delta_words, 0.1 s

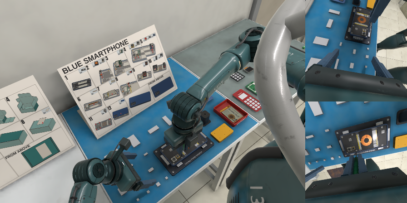R 54 635 357, 0 100 0, 81 0 58, 12. L -77 658 301, 52 76 37, 58 0 -81, 100. Base. Camera 1525, -5 75 66, 100 7 0

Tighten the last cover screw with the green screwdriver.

R right 1 down 1 near 1 ccw 29 close 12 L tipaway 0 B500500500
